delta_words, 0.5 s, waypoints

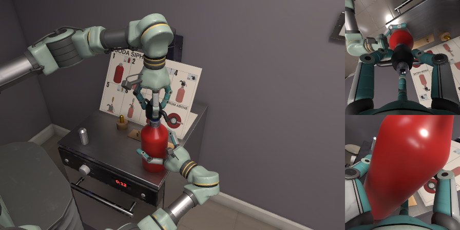R -26 635 637, -70 0 72, 72 0 70, 95, tips 0 -70 146, 36 31 147, -37 31 147. L -33 467 617, 0 100 0, -93 -1 36, 45, tips 0 30 146, 26 -15 146, -27 -15 146. Base. Camera 725, 3 62 78, 100 -6 0

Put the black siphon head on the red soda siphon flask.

R right 0 close 19t500531501i481478495m519479495 L right 2 down 22 near 1 tipaway 0 close 15t500474488i470519482m531522481 B500500500
